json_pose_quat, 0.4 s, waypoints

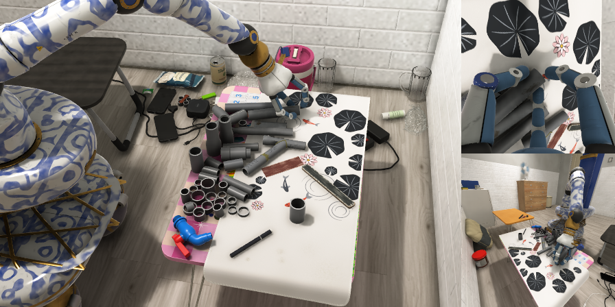R 640 388 344, 50 12 -86, 62 -74 26, 29, tips 0 -23 147, 17 10 146, -21 12 146. Camera 753 -681 1236, -19 69 -70, 98 21 -6
{"arm": {"position": [0.640, 0.388, 0.344], "rotation": [0.041, 0.893, 0.361, 0.265], "gripper": 0.029, "thumb": [0.000, -0.023, 0.147], "index": [0.017, 0.010, 0.146], "middle": [-0.021, 0.012, 0.146]}}

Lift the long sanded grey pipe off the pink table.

{"arm": {"position": [0.640, 0.388, 0.384], "gripper": 0.028, "thumb": [0.000, -0.022, 0.147], "index": [0.018, 0.010, 0.146], "middle": [-0.020, 0.011, 0.147]}}
